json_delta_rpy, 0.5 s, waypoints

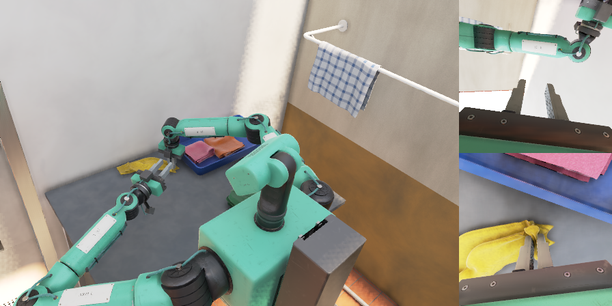R 750 -170 19, 0 0 -100, -89 -45 0, 7. L 540 2 252, 34 -92 16, 94 33 -10, 32. Base. Camera -314 552 1100, 55 -57 -61, -66 -74 9

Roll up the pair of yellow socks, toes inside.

{"right": {"position": {"x": -6.1, "y": 5.0, "z": 53.7}, "rotation": {"roll": 0.1, "pitch": -0.2, "yaw": -0.2}}, "left": {"position": {"x": -0.6, "y": -0.1, "z": -0.2}, "rotation": {"roll": -28.5, "pitch": 45.6, "yaw": -21.2}}, "base": {"forward": 0.1, "left": 0.1, "turn_left": 0.0}}
